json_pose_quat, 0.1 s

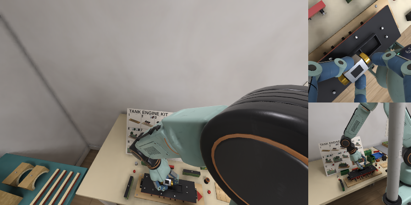R 239 189 118, -9 -43 -90, -89 -38 27, 30, tips 0 -18 145, 25 14 147, -19 12 150. Base. Camera 58 224 716, 77 12 -63, 16 -99 0
{"arm": {"position": [0.239, 0.189, 0.118], "rotation": [0.210, 0.826, -0.518, 0.078], "gripper": 0.030, "thumb": [0.000, -0.018, 0.145], "index": [0.025, 0.014, 0.147], "middle": [-0.019, 0.012, 0.150]}, "base": [0.000, 0.000, 0.000]}

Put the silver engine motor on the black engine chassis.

{"arm": {"position": [0.235, 0.192, 0.115], "rotation": [0.216, 0.837, -0.497, 0.073], "gripper": 0.015, "thumb": [0.000, -0.014, 0.143], "middle": [-0.014, 0.008, 0.149]}}
